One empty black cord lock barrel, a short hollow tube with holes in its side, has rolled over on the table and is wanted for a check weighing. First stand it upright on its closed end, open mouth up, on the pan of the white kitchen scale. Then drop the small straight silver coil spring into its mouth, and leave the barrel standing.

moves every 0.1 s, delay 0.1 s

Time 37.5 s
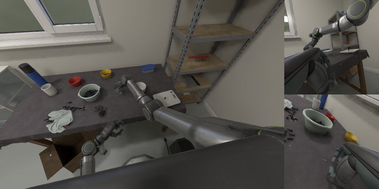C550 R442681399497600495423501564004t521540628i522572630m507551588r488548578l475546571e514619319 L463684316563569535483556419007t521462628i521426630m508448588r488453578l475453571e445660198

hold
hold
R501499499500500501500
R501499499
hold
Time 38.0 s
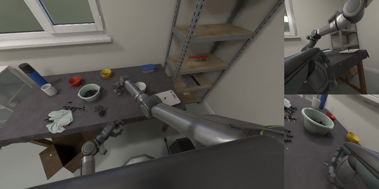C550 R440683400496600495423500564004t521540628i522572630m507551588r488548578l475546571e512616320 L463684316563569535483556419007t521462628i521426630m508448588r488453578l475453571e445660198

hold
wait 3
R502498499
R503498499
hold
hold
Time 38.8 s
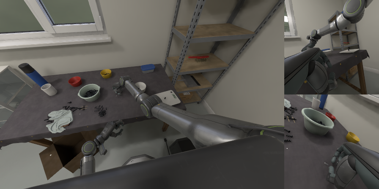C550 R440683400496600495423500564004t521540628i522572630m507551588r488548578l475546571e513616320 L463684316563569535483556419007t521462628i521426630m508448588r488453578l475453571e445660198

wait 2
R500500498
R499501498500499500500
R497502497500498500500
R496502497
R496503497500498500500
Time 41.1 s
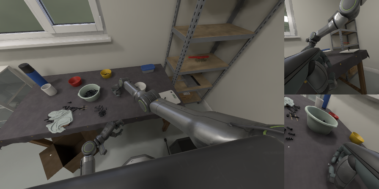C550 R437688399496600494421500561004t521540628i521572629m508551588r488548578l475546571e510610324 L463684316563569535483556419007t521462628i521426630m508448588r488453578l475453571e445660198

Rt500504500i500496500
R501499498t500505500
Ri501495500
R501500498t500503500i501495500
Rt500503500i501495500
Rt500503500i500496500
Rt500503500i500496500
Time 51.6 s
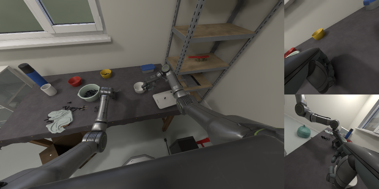C550 R513658391477596484404475489004t520540628i521572629m508552588r488548578l475547571e571621327 L434684390506600503540500408000t521454627i523437629m508448585r488452576l475454569e438641279

Lm500500496
Lm500500496r500500497l500500497
Lm500500496r500500497l500500497
hold
Lm500499497r499499498l500499498
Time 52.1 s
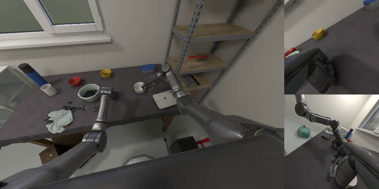C550 R513658391477596484404475489004t520540628i521572629m508552588r488548578l475547571e571621327 L434684390506600503540500408000t521454628i523437629m508448580r489453571l475453564e438641279

hold
hold
L500499499m500499499r500498499l500499499
L500496499
L500492499
L500489499
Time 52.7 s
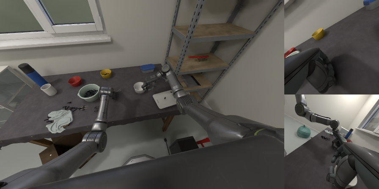C550 R513658391477596484404475489004t520540628i521572629m508552588r488548578l475547571e571621327 L434683390506600503540500408000t521454628i523437629m508447577r488451569l474452562e438641279

L500485499
L500484499
L500487499
hold
hold
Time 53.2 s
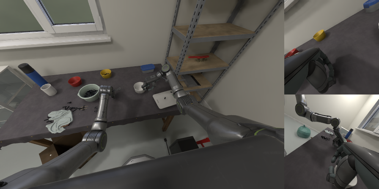C550 R513658391477596484404475489004t520540628i521572629m508552588r488548578l475547571e571621327 L434679390506600503540500408000t521454628i523437630m508447577r488450569l474452562e438640279

hold
hold
L507490496500506500500
L515482493500513500500
L527477490500523500500
L535476487500530500500
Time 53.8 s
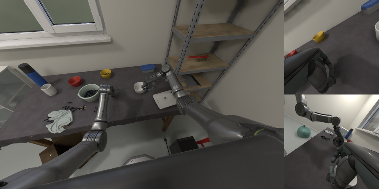C550 R513658391477596484404475489004t520540628i521572629m508552588r488548578l475547571e571621327 L436675389506600502533500406000t521454628i523437630m508447577r488450569l474452562e439640279

L541480486500536499500
L543485485500539499500
L543490485499540498500
L543493485499541498500
L542496485499541498500
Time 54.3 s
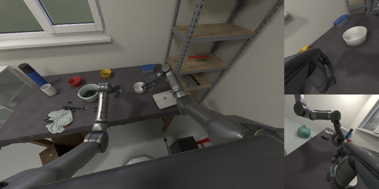C550 R513658391477596484404475489004t520540628i521572629m508552588r488548578l475547571e571621327 L450669384507600499491500400000t521454628i523437630m508447577r488450569l474452562e441641278

L542498485499541498500
L542500485499541498500
L543502485499541498500
L544506485499541498500
L543512485499541498500
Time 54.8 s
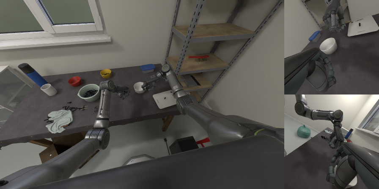C550 R513658391477596484404475489004t520540628i521572629m508552588r488548578l475547571e571621327 L469669378506600494436499423000t521454628i523437630m508447577r488450569l474452562e443637284

L536524487499539498500
L525533490499535498500
L514535494499525499500
L505531497500515499500
L501520498
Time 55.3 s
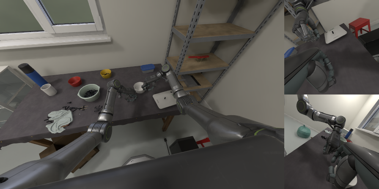C550 R513658391477596484404475489004t520540628i521572629m508552588r488548578l475547571e571621327 L480679375503599490408499461000t521454628i523437630m508447577r488450569l474452562e445631291

hold
hold
hold
hold
Lt501498499r500499499
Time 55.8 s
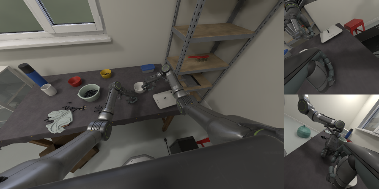C550 R513658391477596484404475489004t520540628i521572629m508552588r488548578l475547571e571621327 L480683374503599490407500464000t521454628i523437630m508447577r488450569l474452562e445631291

Lt500499500i500501500r500500499
Lt500501500i500499500r500501500
Lr500500501
Lt500502500i500498500
Lt500503500i499495500m500501503r500501502l500501502
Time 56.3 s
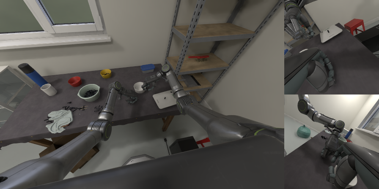C550 R513658391477596484404475489004t520540628i521572629m508552588r488548578l475547571e571621327 L480683374503599490407500464000t521455628i523436630m508447577r488450569l474452562e445631291

Lt500506500i499493500m500501506r500503504l500501504
Lt500504500i499494500m500500507r500503504
Lm500500507r500502504
Lm500500503l501500502
Lm500500503r500500502
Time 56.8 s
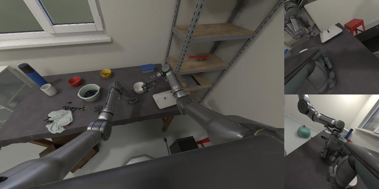C550 R513658391477596484404475489004t520540628i521572629m508552588r488548578l475547571e571621327 L480683374503599490407500464004t521460628i522429630m508448585r489454574l474453566e445631291

L500495499m500500502r500500502l500500502
L500491499l500500502
L500485499m500501502r500499502l500500502
L498480498l500500502
L493476495503498499500
R498499498 L486475489507496497500r500499501l500501501
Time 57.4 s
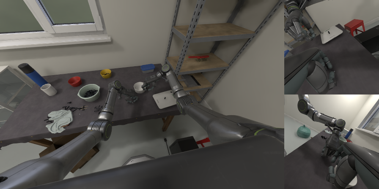C550 R513658391477596484404475489004t520540628i521572629m508552588r488548578l475547571e571621327 L480679374503599491407500464004t521460628i522428630m508449588r489453577l474453570e445631290

R492501496501499499500 L476476482512492495500l501501501
R485504493501498498500 L469477477517490493500
R474508490502496497500 L463479472521487492500
R462513486503494494500 L457483468524484492500
R451518482505490491500 L454487465527481492500
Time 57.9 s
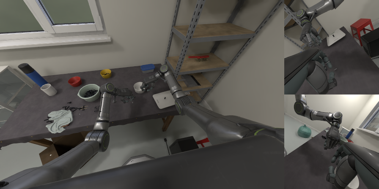C550 R508660389479597484404477487004t520540628i521572629m508552588r488548578l475547571e565622326 L471670368511599511412515454004t521460628i522428630m508449588r489452578l475454571e440645271

R443523479507487488500 L451491463529479493500
R441526478508486487500 L451495462529479494500
R442529478507486487500 L451499462527479495500
R450529480506488489500 L454504465523481497500
R460527485505492492500 L462508471517485498500
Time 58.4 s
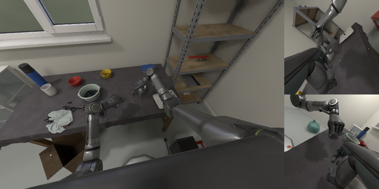C550 R485675384497599490405494470004t520540628i521572629m508552588r488548578l475547571e540626324 L450671358511587549429541443004t521460628i522428630m508449588r489452578l475454571e432661238

R473523489 L472510479511491499500
R486514494502498498500
hold
hold
R500500499
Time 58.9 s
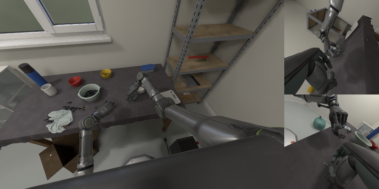C550 R477682381503600493407500464004t520540628i521572629m508552588r488548578l475547571e534625323 L441674353507580560435549442004t521460628i522428630m508449588r489452578l475454571e430663227

hold
L500499499
R500499498
R501501496500499500500
R501502495500498500500
R501503494500497500500 L501499499500499500500
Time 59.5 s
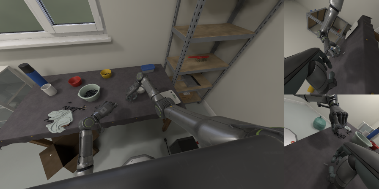C550 R477683380503600493407500464004t520540628i521572629m508552588r488548578l475547571e534626323 L440674353507580560435549442004t521460628i522428630m508449588r489452578l475454571e430663227

R500503494500497501500
R500504493500497501500
R501504493
R501504493500498500500
R501505494
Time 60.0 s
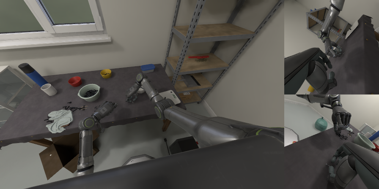C550 R476685378502600494408500461004t520540628i521572629m508552588r488548578l475547571e533627321 L440674353506580560436549441004t521460628i522428630m508449588r489452578l475454571e430663227

R501505495
R501506497
R501506498
R500506499
R500506499
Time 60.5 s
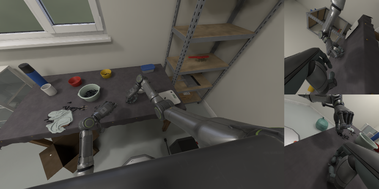C550 R477688377503600493408500460004t520540628i521572629m508552588r488548578l475547571e533627321 L441674353506580560436549441004t521460628i522428630m508449588r489452578l475454571e431663227

R500505499
R501498499
Rt500499501i499500501
Ri499501502
Rt500499501
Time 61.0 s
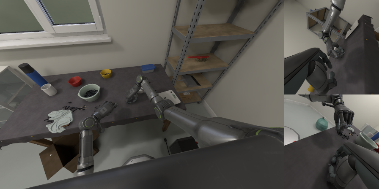C550 R476688377503600493408500460004t521540628i521572629m508552588r488548578l475547571e533627321 L440674353506580560436549441004t521460628i522428630m508449588r489452578l475454571e430663227

hold
hold
Rt500503500i500497500
Rt500505500i501495500
Rt500505500i501495500
Rt500504500i501495500
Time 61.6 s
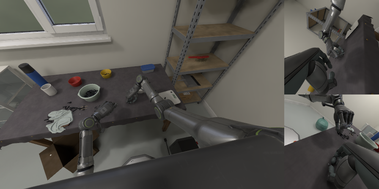C550 R476687377503600493408500460000t521543628i522568630m508552588r488548578l475547571e533627321 L440674353506580560436549441004t521460628i522428630m508449588r489452578l475454571e431663227

Rt500503500i500495500
Rt500503500i500495500
Rt500504500i500496500
R501500499t500504500
Rt500501498i500498498
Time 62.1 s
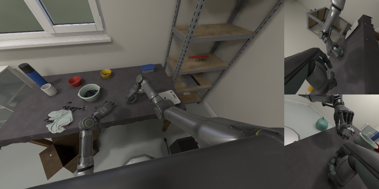C550 R476687377503600494408500460000t520547629i522564631m508552588r488548578l475547571e533627321 L441674353506580560436549441004t521460628i522428630m508449588r489452578l475454571e431663227

Rt501503497i501496497m500500496r500500497l500500497
Rr500500496l501500497
hold
Rm500500496r500500497l501501497
Rr500500497
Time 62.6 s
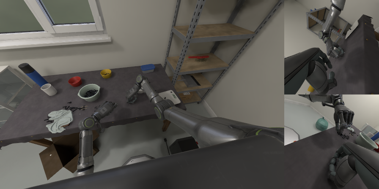C550 R476688377503600493408500460000t521546628i522563629m508552584r489548574l475547567e533627321 L441674353506580560436549441004t521460628i522428630m508449588r489452578l475454571e431663227

hold
Rm500500496r500501497l500500497
hold
hold
R500496499m500501498r499501498l500501498
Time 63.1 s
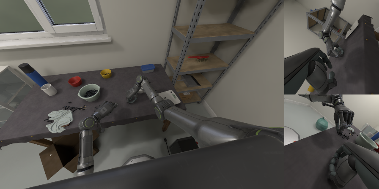C550 R477688377503600493408500460000t521546628i522563629m508552578r489548570l475548563e533627321 L441674353506580560436549441004t521460628i522428630m508449588r489452578l475454571e431663227

R500493499
R500490499
R500487499r500502499
R501486498
R501485499
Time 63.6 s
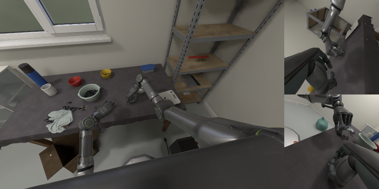C550 R476684377503600494408500460000t521546628i523563630m508553577r488550568l474549562e533628321 L441674353506580560436549441004t521460628i522428630m508449588r489452578l475454571e431663227

R501488499
hold
hold
hold
hold
hold
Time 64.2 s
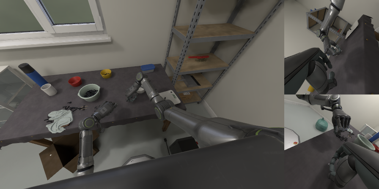C550 R476681377503600494408500460000t521546628i523563630m508553577r488551568l474549562e533628321 L440674353506580560436549441004t521460628i522428630m508449588r489452578l475454571e431663227

hold
R502499499
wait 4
R510490500504502502500
R520482500508505503500
R531476501513508505500
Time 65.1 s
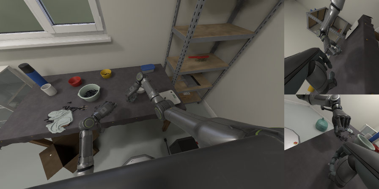C550 R478680377502600495408500461000t521546628i523563630m508553577r488551568l474549562e536630319 L440674353506580560436549441004t521460628i522428630m508449588r489452578l475454571e431663227

R538475500516510506500
R543477500519511507500
R549479500523513507500
R553482500526515507500
R558485500530517506500
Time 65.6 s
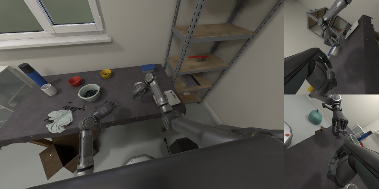C550 R493672379494598520403500474000t521546628i523563630m508553577r488551568l474549562e551645304 L440674353506580560436549441004t521460628i522428630m508449588r489452578l475454571e430663227

R560488500533519505500
R562491500536520503500
R563494500537520502500
R564496501538520499500
R565497502538521497500
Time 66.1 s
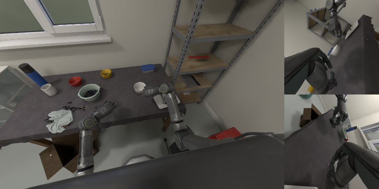C550 R513668382498582557400500497000t521546628i523563629m508553577r488551568l474549562e564656284 L440674353506580560436549441004t521460628i522428630m508449588r489452578l475454571e430663227

R567499503537521495500
R570500504537521493500
R569504504534518492500
R565510504529515492500
R549517503520511493500
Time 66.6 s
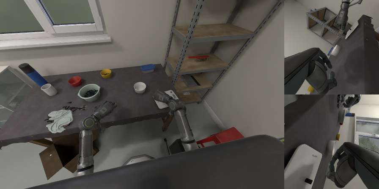C550 R540666385521547586403500524000t521546628i523563629m508553577r488551568l474549562e575662258 L440674353506580560436549441004t521460628i522428630m508449588r489452578l475454571e430663228

R530522502512507496500
R514520500
hold
R501506499
hold
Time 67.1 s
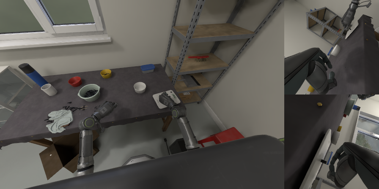C550 R556668386531530590405500532000t521546628i523563629m508553577r488551568l474549562e583657248 L443670351506580560436549441004t521460628i522428630m508449588r489452578l475454571e434658226

hold
R500500499
hold
R500500499
R499501499
R499501499
R499501499
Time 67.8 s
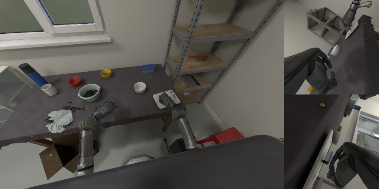C550 R553673387532530590406500533000t521546628i523563629m508553577r488551568l474549562e579662249 L440674353506580560436549441004t521460628i522428630m508449588r489452578l475454571e430663228

hold
R500500499
hold
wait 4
R500500499
R500501499
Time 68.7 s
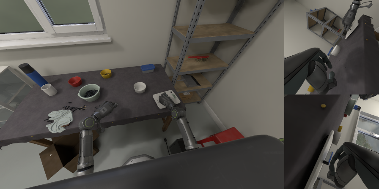C550 R553674387532530590406500533000t521546628i523563630m508553577r488551568l474549562e579662249 L440674353506580560436549441004t521460628i522428630m508449588r489452578l475454571e430663228

hold
hold
hold
R500500499
Rt500502499
Rt500501500i500499500
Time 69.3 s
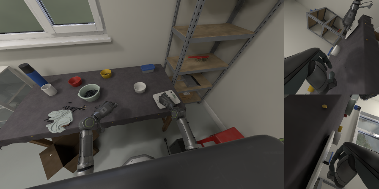C550 R553674386532530590406500533000t521546628i523563629m508553577r488551568l474549562e579662249 L440674353506580560436549441004t521460628i522428630m508449588r489452578l475454571e430663228

Rt500499500i500501500
hold
Rt500499500i500502500
Rt500496500i499505500m500500502r500498503l500499502
Rt500493500i499508500m500499507r500498505
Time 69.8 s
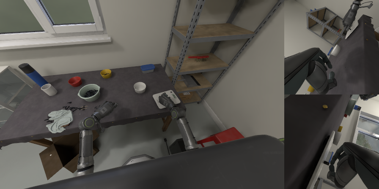C550 R553674386532530590406500533000t521545628i522565630m508553577r488551568l474549562e579662249 L440674353506580560436549441004t521460628i522428630m508449588r489452578l475454571e430663228

Rt500495500m499500507r500500505l501498506
Rm499500503r500500504l501499505
Rm500500503r500501504l500500504
Rm500500503r500500502l500500502
R499496499r500500502l500500502
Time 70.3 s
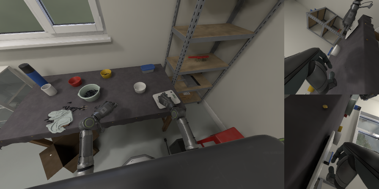C550 R553674386532530590406500533005t521540628i522572630m508552585r488550576l474547569e579662249 L440674353506580560436549441004t521460628i522428630m508449588r489452578l475454571e430663228

R499493499m500500502
R499487497m500500502r500499502l501500502
R498481495t500498500i499502500
R498475493498500500500t500494500i499505500m500500502
R497468492495500502500t500491501i499508500r500499501
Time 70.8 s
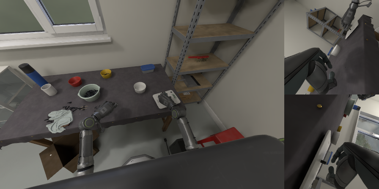C550 R553670385531530590406500533008t521538628i521574630m508552588r488549578l475547571e579662248 L440674353506580560436549441004t521460628i522428630m508449588r489452578l475454571e430663228

R497461491488500504500t499490501i499510500
R496454489482500507500t499492502i499508500
R496450487476500509500t499495500
R495448485472500510500
R495451484473501509500
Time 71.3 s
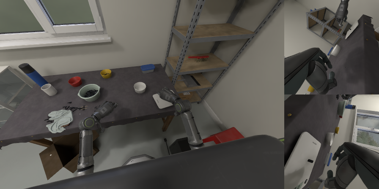C550 R551654381527552581405499532024t520527629i520585630m508552589r488548579l475547571e586659260 L440674353506580560436549441004t521460628i522428630m508449588r489452578l475454571e430663228

R495456484477501507500
R497467487484501505500
hold
hold
hold
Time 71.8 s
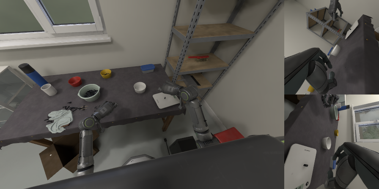C550 R552639375524570568406500533024t520527628i520585630m508552589r488548579l475547571e597650275 L443670351506580560436549441004t521460628i522428630m508449588r489452578l475454571e434658226

R499498499
hold
hold
hold
hold
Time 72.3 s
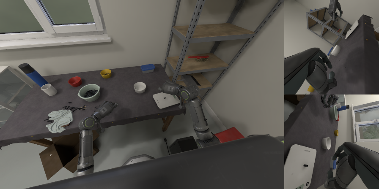C550 R552639375523570567406500533024t520527628i520585630m508552589r488548579l475547571e597650276 L443670351506580560436549441004t521460628i522428630m508449588r489452578l475454571e434658226

hold
hold
hold
hold
hold
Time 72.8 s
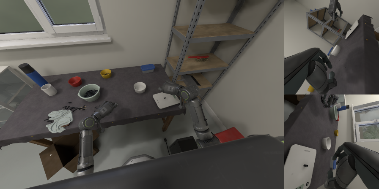C550 R552639375523570567406500533024t520527628i520585630m508552589r488548579l475547571e597650276 L443670351506580560436549441004t521460628i522428630m508449588r489452578l475454571e434658226

done
